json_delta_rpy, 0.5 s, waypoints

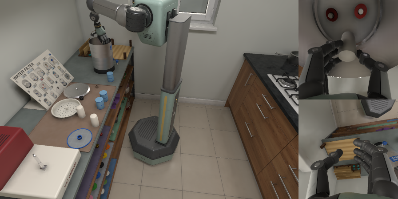R 438 -404 1221, 0 -1 -100, -28 96 -1, 25, tips 0 -23 145, 23 21 147, 0 21 146, -23 20 146. L 600 -90 1086, -9 -18 -98, 97 -26 -4, 39, tips 0 27 144, 23 -20 145, 0 -30 147, -23 -21 145. Base. Camera -417 1084 1723, 31 -69 -66, -90 -44 3

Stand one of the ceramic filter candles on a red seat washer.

{"right": {"position": {"x": 0.1, "y": 0.6, "z": 0.3}, "rotation": {"roll": -0.1, "pitch": 0.2, "yaw": 0.4}, "thumb": {"thumb_x": 0.0, "thumb_y": 0.2, "thumb_z": 0.1}, "index": {"index_x": 0.0, "index_y": -0.3, "index_z": -0.1}, "middle": {"middle_x": 0.0, "middle_y": 0.1, "middle_z": -0.1}, "ring": {"ring_x": 0.0, "ring_y": 0.3, "ring_z": 0.1}}, "left": {"position": {"x": 0.0, "y": 0.0, "z": -2.0}, "rotation": {"roll": -0.1, "pitch": -0.2, "yaw": 0.0}, "grip": 0.24, "thumb": {"thumb_x": 0.0, "thumb_y": 0.9, "thumb_z": 0.0}, "index": {"index_x": 0.0, "index_y": 1.0, "index_z": 0.1}, "middle": {"middle_x": 0.0, "middle_y": 0.9, "middle_z": 0.0}, "ring": {"ring_x": 0.0, "ring_y": 1.0, "ring_z": 0.0}}, "base": {"forward": -0.1, "left": 0.4, "turn_left": 0.0}}
